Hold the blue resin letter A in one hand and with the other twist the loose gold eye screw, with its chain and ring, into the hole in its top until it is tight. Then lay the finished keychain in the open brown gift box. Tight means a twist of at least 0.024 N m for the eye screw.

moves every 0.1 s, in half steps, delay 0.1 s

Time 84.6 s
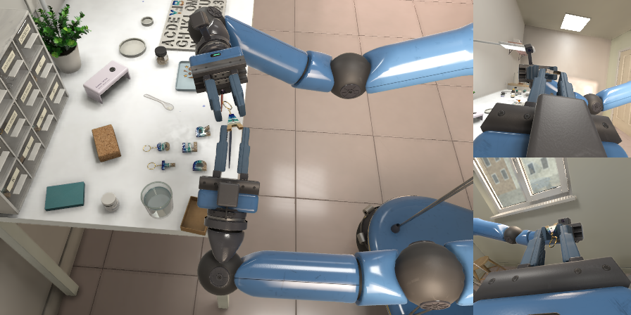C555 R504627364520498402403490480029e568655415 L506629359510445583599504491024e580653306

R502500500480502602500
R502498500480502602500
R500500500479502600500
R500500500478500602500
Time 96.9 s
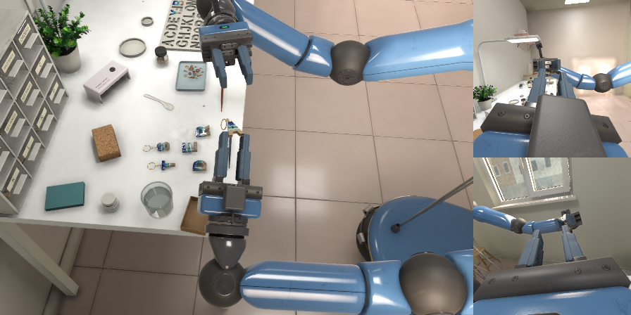C555 R508628384520499402402499480035e569655425 L506633357507463593596528504024e581656302

L487528489454486546500
L487528491452490547500
L487528491449492545500
L485528491449496543500
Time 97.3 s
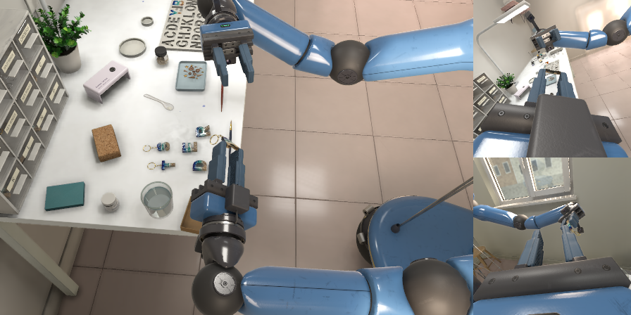C555 R508628385520499402402499480035e570655426 L503640355504500600579561497024e580653299

L484528492449498543500
L484528494447500544500
L484530494447502544500
L482530494449504543500
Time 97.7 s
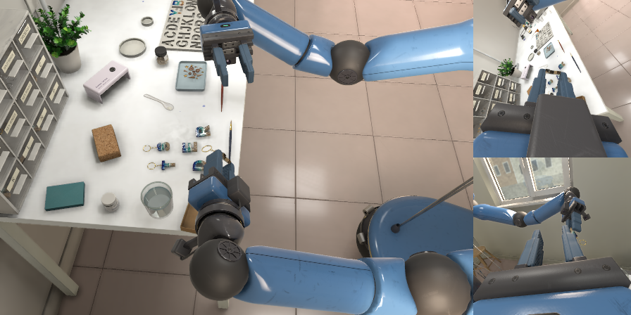C555 R508628385520499402402499480035e570655426 L499647353495543590552578465024e578647300

L484530494448506542500
L484532494447506542500
L483534496447506544500
L483534496449506545500
